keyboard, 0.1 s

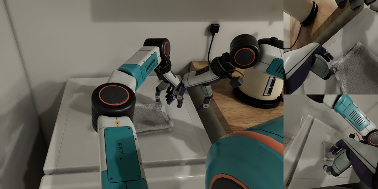R 164 447 571, 0 100 0, -96 0 29, 50, tips 15 15 122, 21 80 123, 4 80 123, -13 80 120, -28 82 106. L 103 544 724, -30 95 3, -94 -29 -20, 30, tips 15 -25 122, 21 -70 123, 4 -70 123, -13 -70 120, -28 -73 108. Camera 603, 2 58 81, 100 -3 0

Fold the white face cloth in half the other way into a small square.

L> a7 r15 s5 q2 l1 z10 thumb 0 4 0 index 0 -4 0 middle 0 -3 0 ring 0 -4 0 little 0 -4 -1
